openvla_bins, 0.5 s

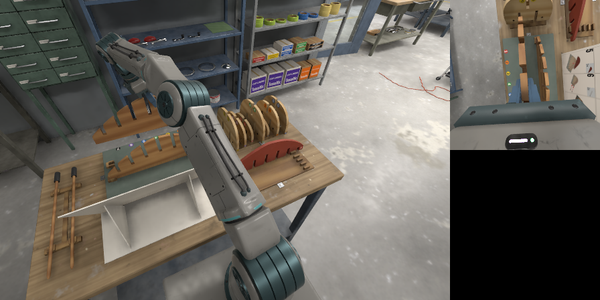R -269 -183 802, 30 54 79, 42 67 -61, 12. Base. Camera 1609, 0 -67 -74

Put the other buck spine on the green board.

121 165 171 128 128 128 0 128 128 128
